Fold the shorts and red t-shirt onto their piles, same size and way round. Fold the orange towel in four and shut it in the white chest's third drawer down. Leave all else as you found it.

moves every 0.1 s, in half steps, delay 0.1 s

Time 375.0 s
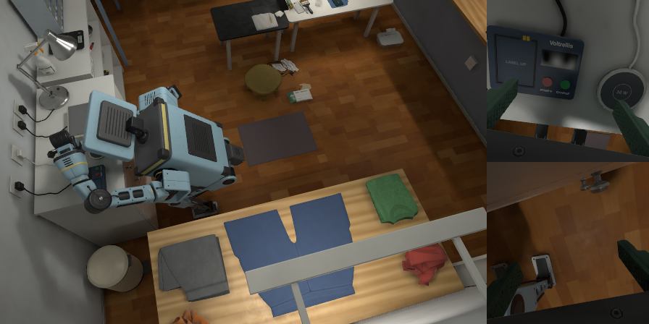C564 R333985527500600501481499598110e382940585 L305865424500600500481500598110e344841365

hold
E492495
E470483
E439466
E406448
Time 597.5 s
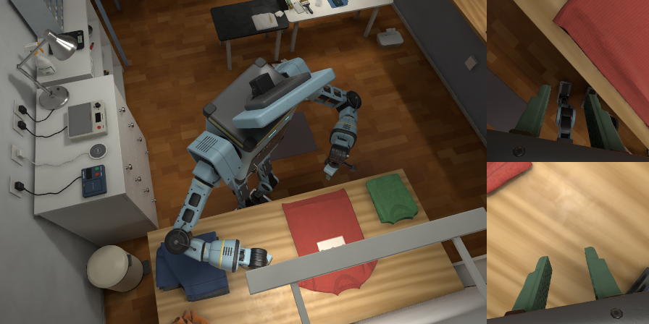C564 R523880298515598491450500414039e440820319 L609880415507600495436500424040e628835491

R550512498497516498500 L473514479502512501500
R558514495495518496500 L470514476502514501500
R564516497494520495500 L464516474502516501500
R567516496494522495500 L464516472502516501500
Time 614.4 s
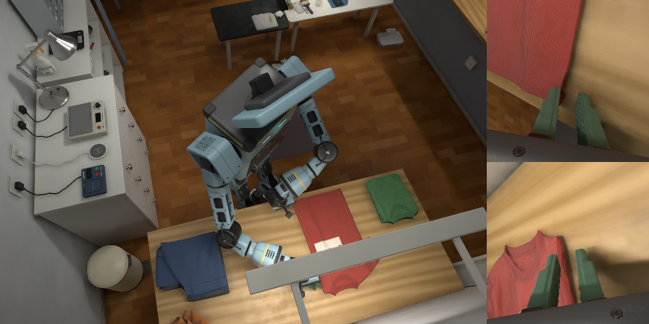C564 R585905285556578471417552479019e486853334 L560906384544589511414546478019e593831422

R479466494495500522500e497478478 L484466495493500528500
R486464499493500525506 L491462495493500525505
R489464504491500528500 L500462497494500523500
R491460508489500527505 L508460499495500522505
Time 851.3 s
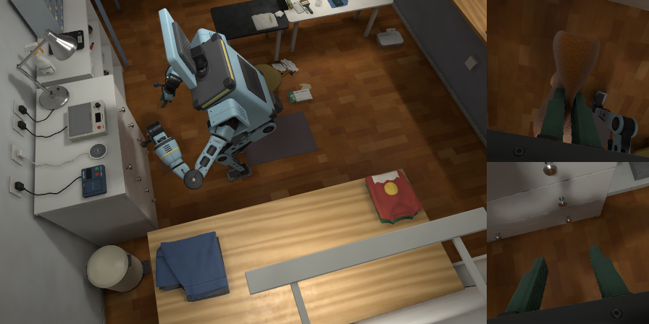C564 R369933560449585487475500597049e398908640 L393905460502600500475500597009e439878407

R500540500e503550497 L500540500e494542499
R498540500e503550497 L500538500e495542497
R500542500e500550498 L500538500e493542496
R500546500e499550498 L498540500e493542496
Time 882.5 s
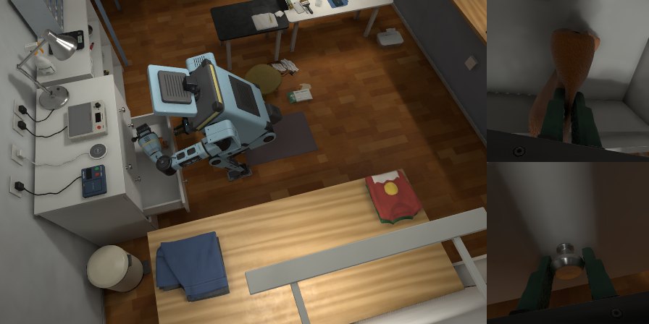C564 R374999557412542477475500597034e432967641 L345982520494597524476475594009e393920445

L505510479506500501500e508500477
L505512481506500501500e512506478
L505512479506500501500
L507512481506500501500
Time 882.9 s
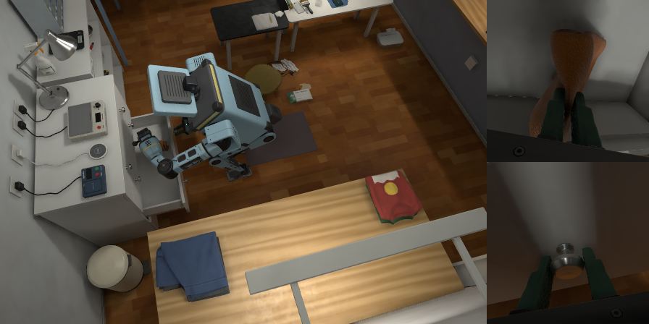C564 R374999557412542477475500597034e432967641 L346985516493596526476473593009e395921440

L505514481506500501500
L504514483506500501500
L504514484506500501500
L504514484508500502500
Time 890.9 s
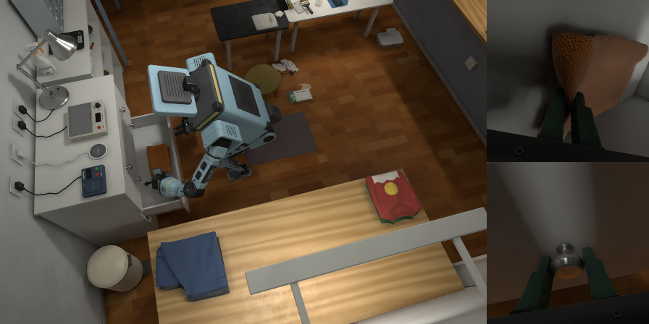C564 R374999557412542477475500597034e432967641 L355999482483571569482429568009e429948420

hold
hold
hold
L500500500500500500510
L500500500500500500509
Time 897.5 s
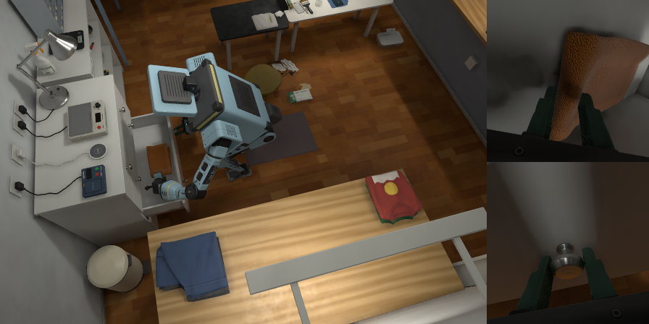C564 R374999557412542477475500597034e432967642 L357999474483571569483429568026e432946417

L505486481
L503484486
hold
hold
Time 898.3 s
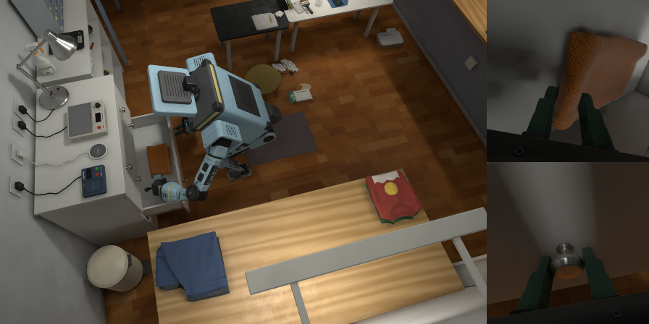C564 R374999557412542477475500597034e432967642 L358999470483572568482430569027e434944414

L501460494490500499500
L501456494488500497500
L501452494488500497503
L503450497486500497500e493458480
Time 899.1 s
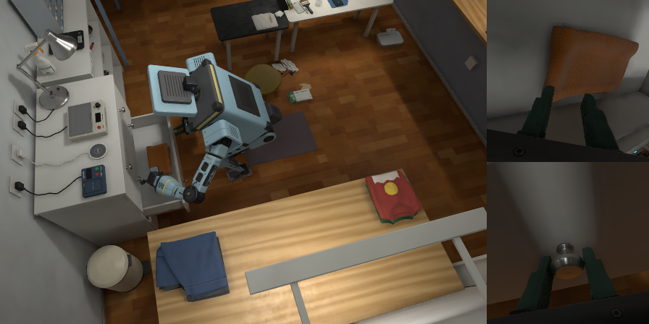C564 R374999557412542477475500597034e432967641 L359996468486584553480445581036e433929405

L509438498484500496500
L515436498483500496500
L519438499483500496503e492458490
L523440500483500496500
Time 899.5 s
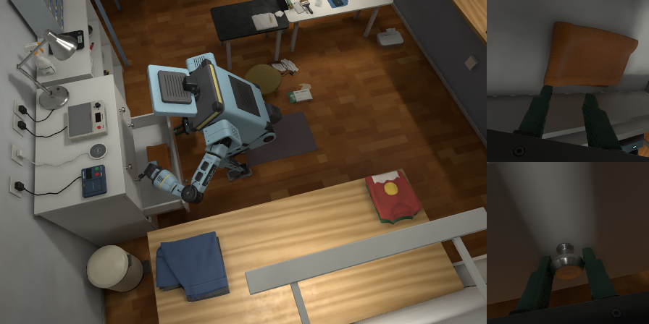C564 R374999557412542477475500597034e432967641 L362982468489590542478457587039e432922403

L527442499483500496500
L529446499484500496500
L529450499485500500500
L530454497484498504500
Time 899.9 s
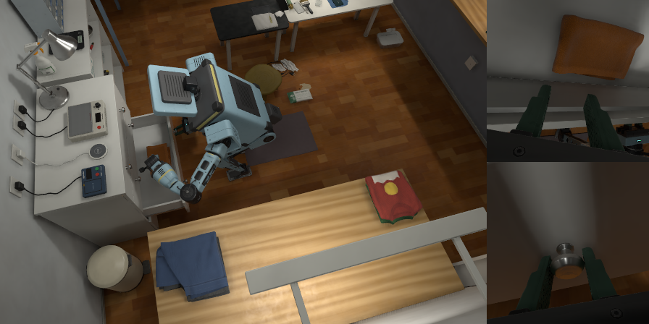C564 R374999557412542477475500597034e432967642 L368970468491595530477468592039e431914401

L532458498484498506500
L535462499486498507500
L535466499488498507500
L536470497488498507500
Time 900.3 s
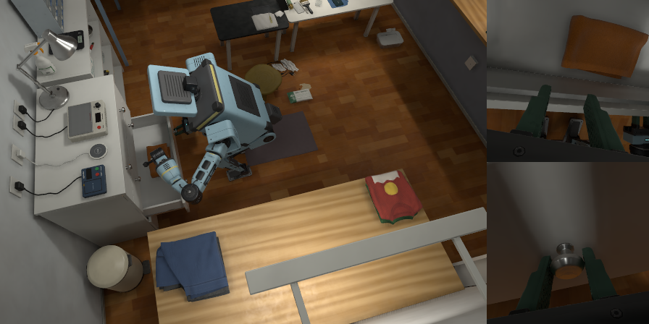C564 R374999557412542477475500597034e432967641 L375961467485597519477478595039e433909399

L534474496488498507500
L532478498490498506500e510480494
L527482499493498504500
L516490500496498501500
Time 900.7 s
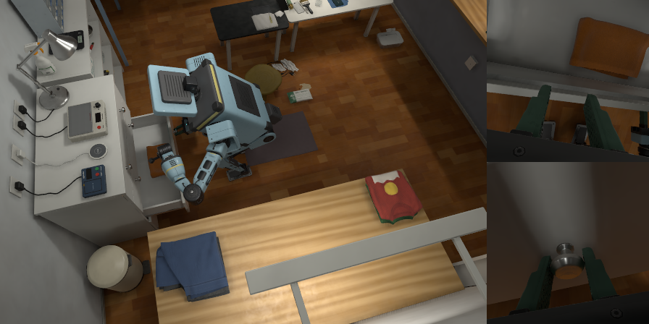C564 R374999557412542477475500597034e432967642 L382956467480597511476485596039e436906397

L506498500
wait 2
R502500499
R499500498
R493500496 L500500500
R487500495
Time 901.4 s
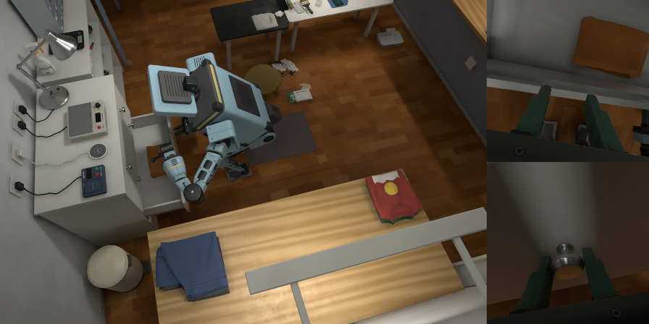C564 R374999557412542477475500597034e432967641 L383955467480598509475486596039e437905397

R483500494
R479500493500500500500
R477500492
R473500491
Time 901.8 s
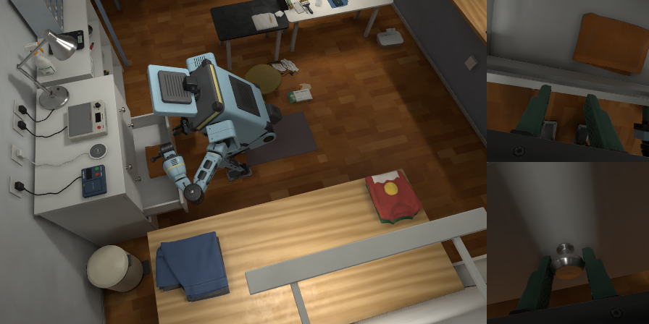C564 R371999556412543477475500597034e431968641 L383955467480598509475486596039e437905397

R473500491
R471500491
R469500490
R468500490
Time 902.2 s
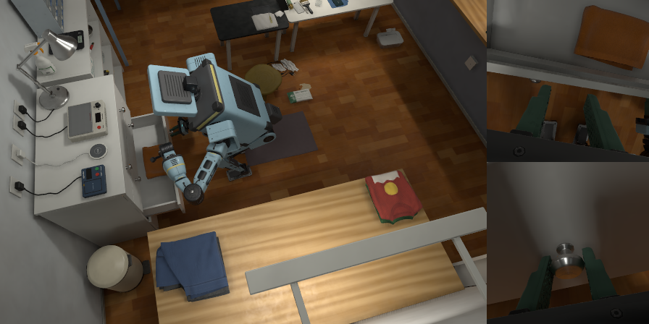C564 R366999555412543477475500597034e429968639 L383955467480598509475486596039e437905397

R469500492
R469500492
R469500492
R469500492
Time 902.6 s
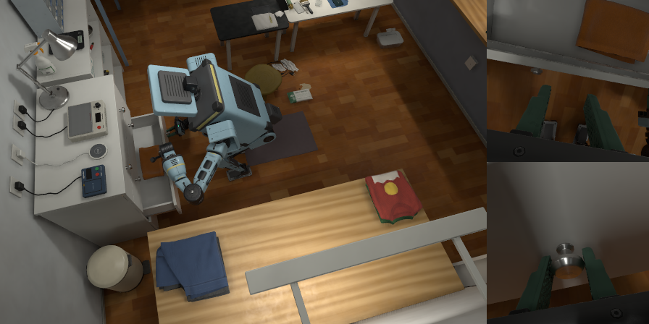C564 R360999554412543477475501597034e426969637 L383955467480598509475486596039e437905397

R469500492
R467500492
R467500492
R469500492
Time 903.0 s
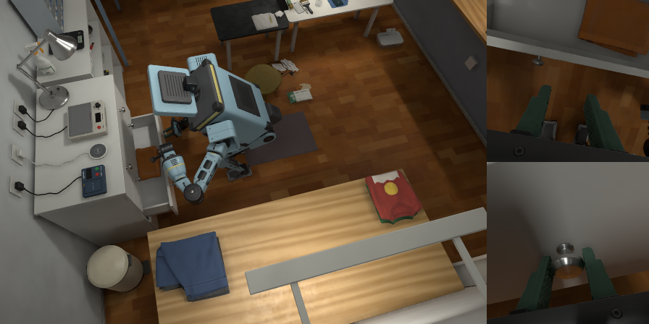C564 R354999552412543477475501597034e424970635 L383955467480598509475486596039e437905397

R469500492
R469500492
R469500492
R469500492
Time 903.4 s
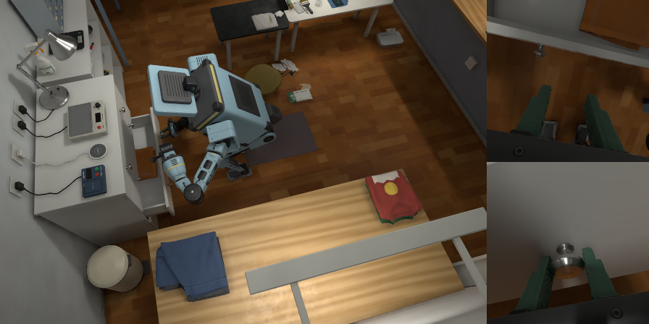C564 R349999550413543477475501597034e421971633 L383955467480598509475486596039e437905397

R469500492
R467500492
R467500492
R468500494
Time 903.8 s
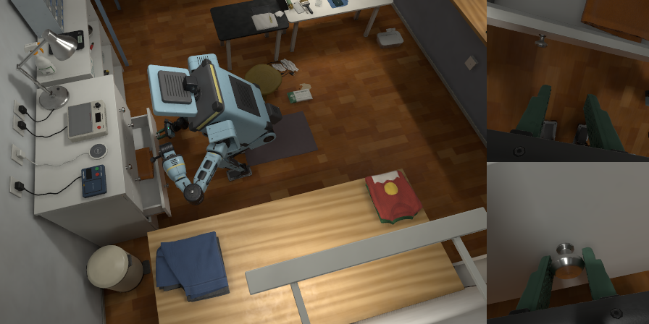C564 R343999549412543477475501597034e418971630 L383955467480598509475486596039e437905397

R468500494
R468500494
R468500494
R468500494
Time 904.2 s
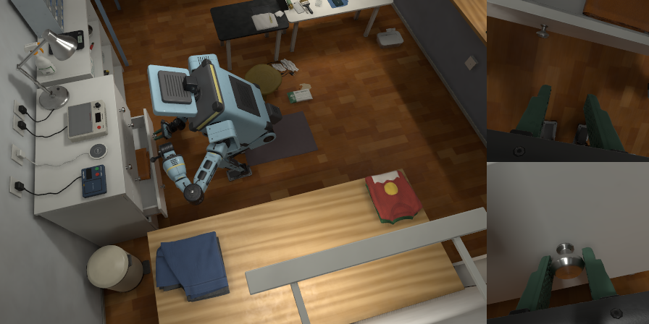C564 R337999547412543477475501597034e415971628 L383955467480598509475486596039e437905397

R467500494
R467500494
R468500494
R468500494
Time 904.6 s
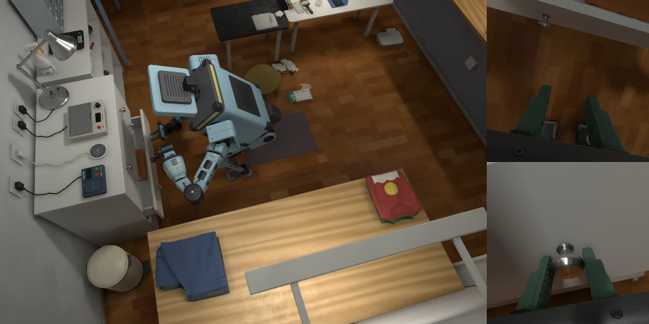C564 R331999546412543477475500597034e412972625 L383955467480598509475486596039e437905397

R468500494
R468500494
R468500494
R468500494
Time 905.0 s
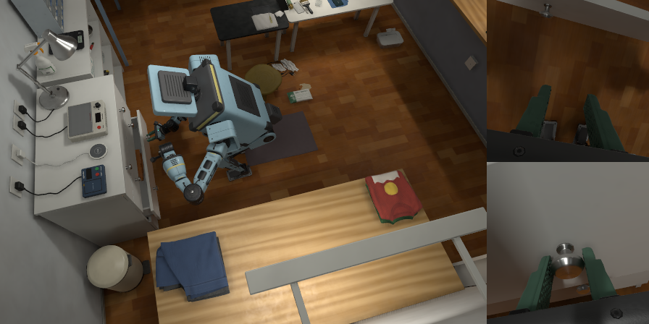C564 R325999544412543477475500597034e409972622 L383955467480598509475486596039e437905397

R468500494
R468500494
R470500495
R476500496
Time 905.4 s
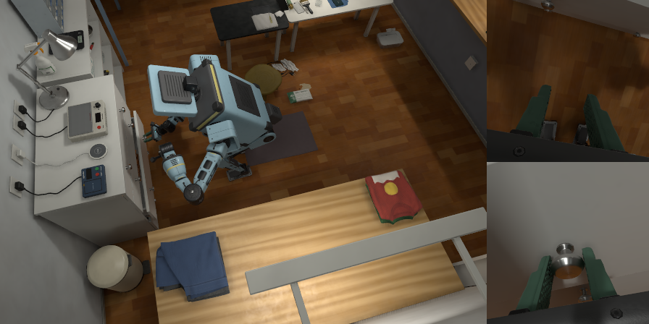C564 R319999543412543477475500597034e406971619 L383955467480598509475486596039e437905397

R482500498
R486500499
hold
R493500502
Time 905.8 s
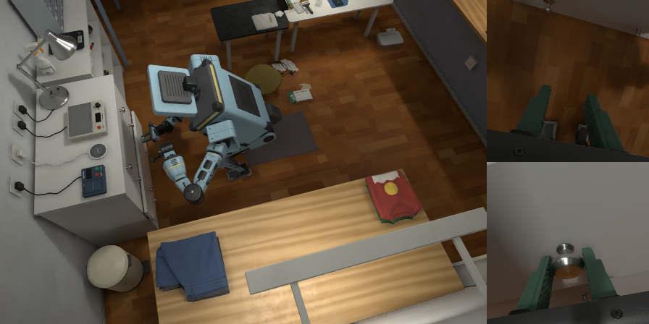C564 R317999542412543477475500597034e404971617 L383955467480598509475486596039e437905397

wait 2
R493500502
R492500500
R490500499
R487500501
R489500501
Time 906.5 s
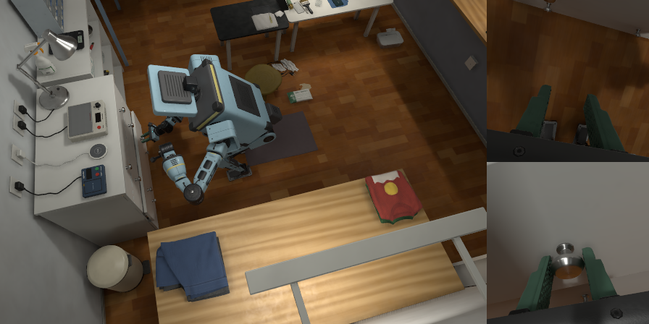C564 R316999542412543477475500597034e404971616 L383955467480598509475486596039e437905397

R489500501
R489500501
R487500501
R489500501
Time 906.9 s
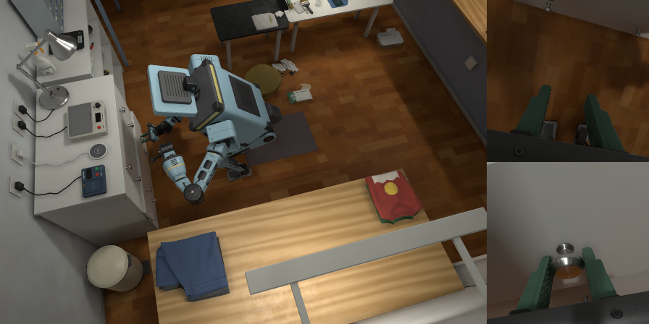C564 R315999542412543477475500597034e403971616 L383955467480598509475486596039e437905397

R489500501
R491500502
R491500502
R493500502
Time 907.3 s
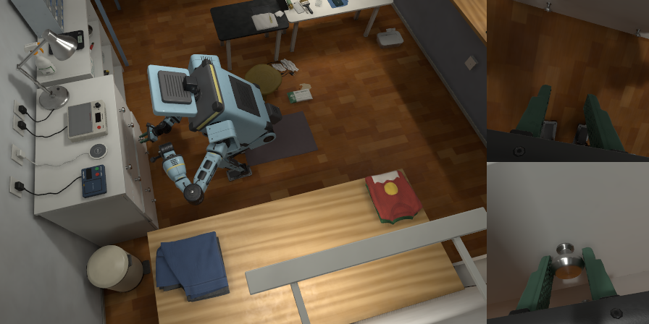C564 R313999541412543477475500597034e402971615 L383955467480598509475486596039e437905397

R493500502
R493500502
R493500502
R495500503
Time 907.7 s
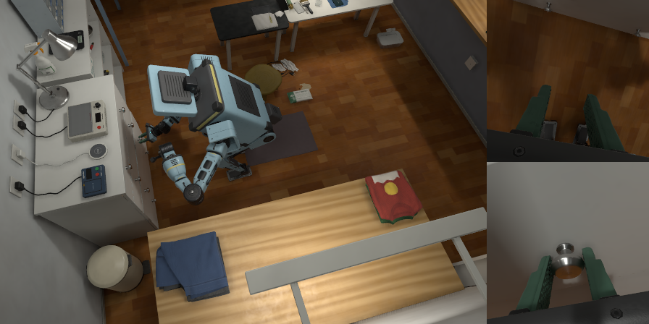C564 R312999541412543477475500597034e401971614 L383955467480598509475486596039e437905397

R495500503
R493500502
R491500502
R491500502
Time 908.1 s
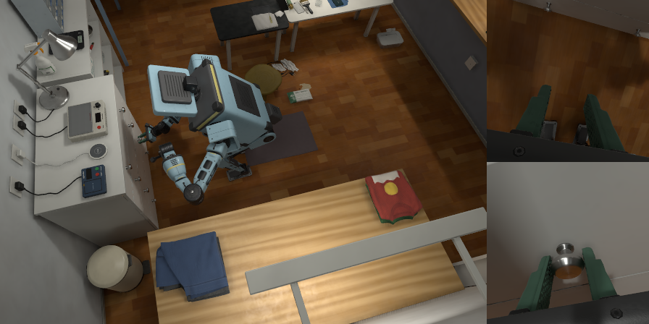C564 R311999540412543477475500597034e401971613 L383955467480598509475486596039e437905397

R489500501
R487500501
R500500502
hold
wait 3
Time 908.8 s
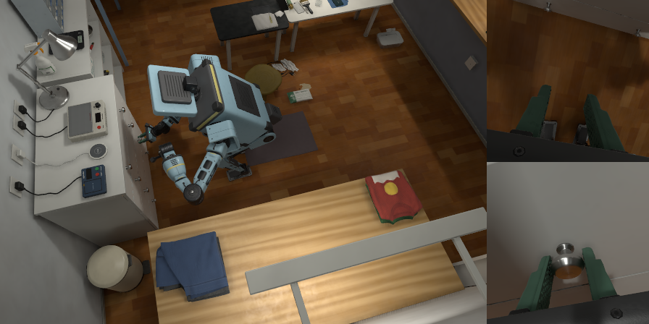C564 R311999540412543477475500597034e401971613 L383955467480598509475486596039e437905397

hold
R499500504500500500516
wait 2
R500502498
R500502498500500500510
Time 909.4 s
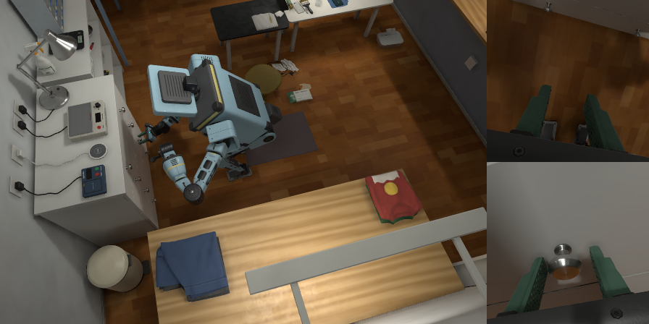C564 R311999541412543478475500597050e401971614 L383955467480598509475486596039e437905397

hold
hold
hold
R502498500500500500505
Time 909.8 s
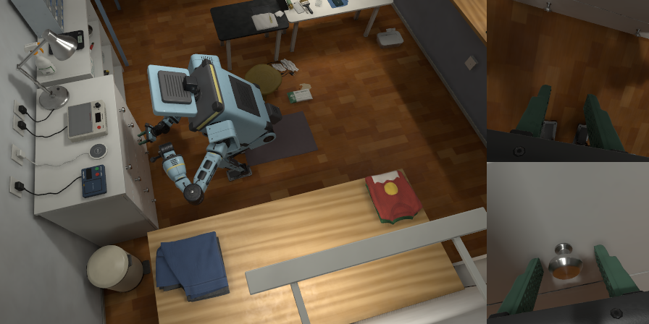C564 R311999541412543478475500597060e401971613 L383955467480598509475486596039e437905397

R508496502
R513494505500500500505
R521490505
R531486508
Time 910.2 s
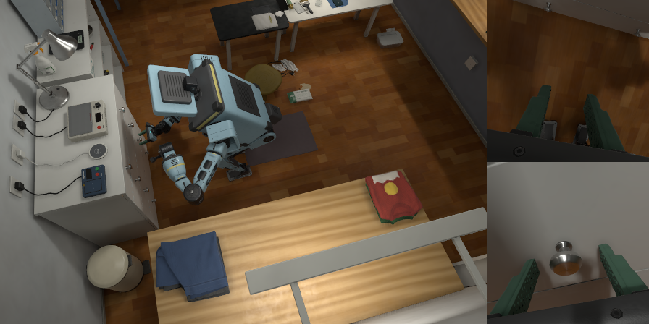C564 R313999541412543478475500597070e402971615 L383955467480598509475486596039e437905397

R543480511
R550476515
R556472516e525496539
R558472515e525494539
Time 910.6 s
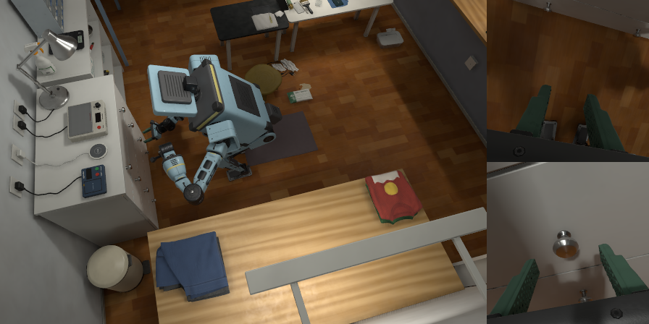C564 R322999544412543477475501597070e407971621 L383955467480598509475486596039e437905397

R560472515e528496536
R560470515e530498535
R560470517e530496535
R558472515e529494530
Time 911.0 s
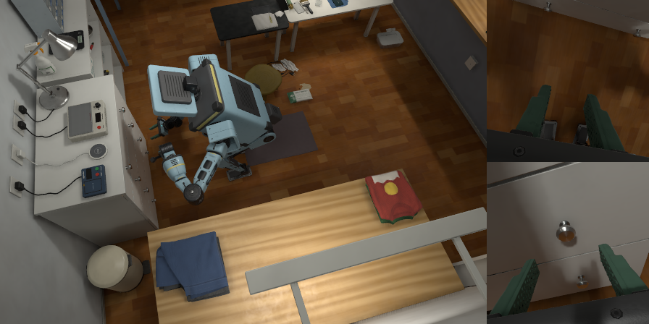C564 R336999547412543477475501597070e413970629 L383955467480598509475486596039e437905397

R552474513
R545478511
R532486510
R519492505
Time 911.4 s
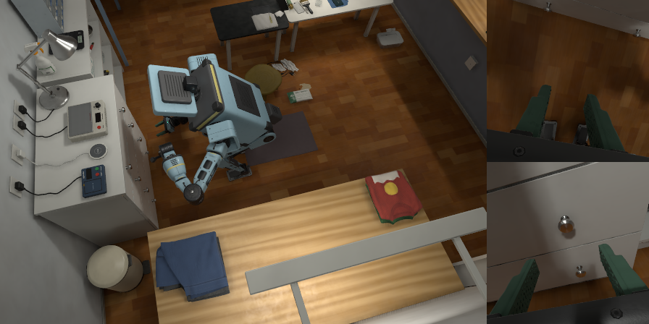C564 R346999550412543477475501597070e419969635 L383955467480598509475486596039e437905397

R508496502
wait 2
E501499
E512492
E536479
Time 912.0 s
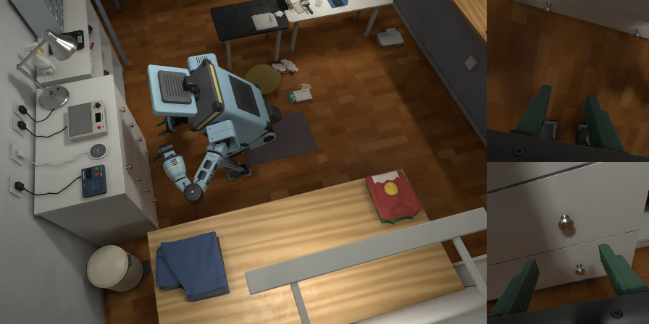C564 R348998551412543477475500597070e420969636 L383955467480598509475486596039e437905397

E567461
E599443
E626428
E646416
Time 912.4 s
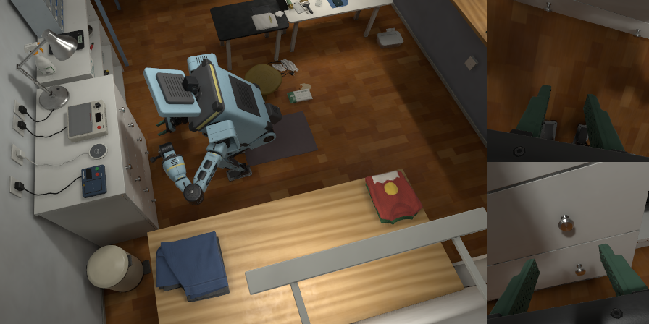C564 R348998551412543477475500597070e420969636 L383955467480598509475486596039e437905397

E656411
E655411
E644417
E625427
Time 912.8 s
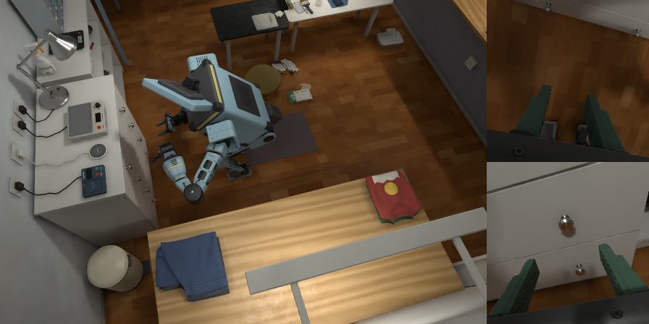C564 R348998551412542477475500597070e420969636 L383955467480598509475486596039e437905397

E598443
E564463
hold
hold
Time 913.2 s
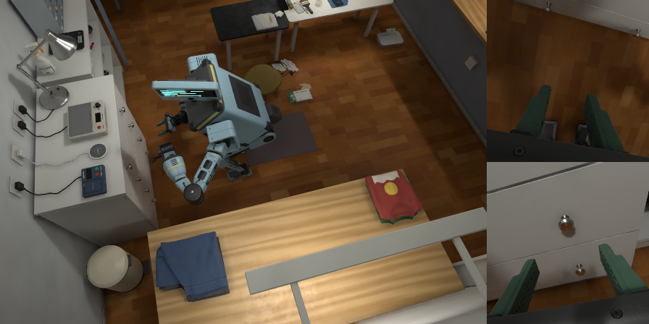C564 R348998551412542477475500597070e420969636 L383955467480598509475486596039e437905397

hold
hold
hold
hold
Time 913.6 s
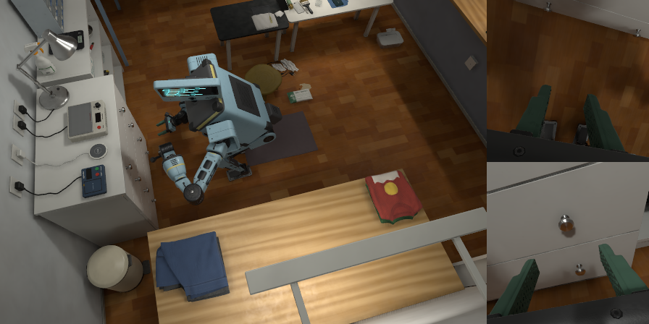C564 R348998551412543477475500597070e420969636 L383955467480598509475486596039e437905397

hold
hold
hold
hold
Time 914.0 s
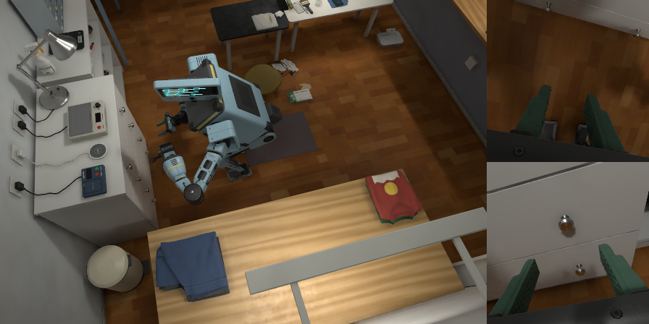C564 R348998551412543477475500597070e420969636 L383955467480598509475486596039e437905397

hold
hold
hold
hold
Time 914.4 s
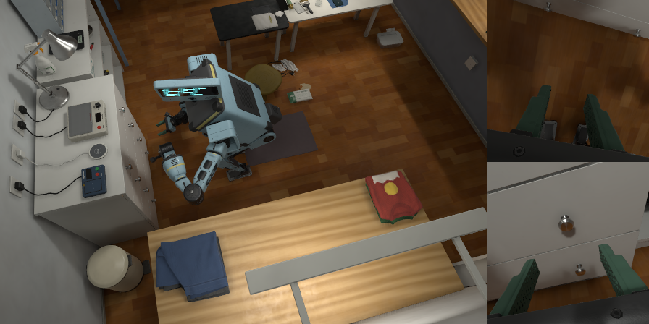C564 R348998551412543477475500597070e420969636 L383955467480598509475486596039e437905397

done
